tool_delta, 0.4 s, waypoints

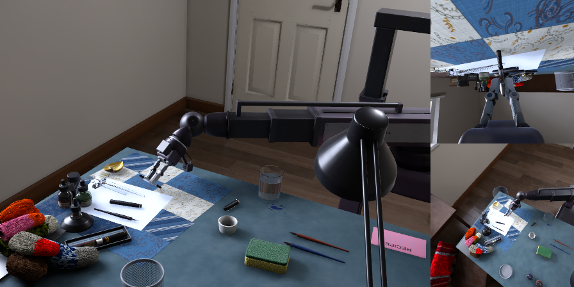R -149 656 1104, -55 62 -56, 72 0 -70, 9. Camera 703, 2 44 90, 100 -4 0

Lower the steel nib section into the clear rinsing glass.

R502499506500504500497
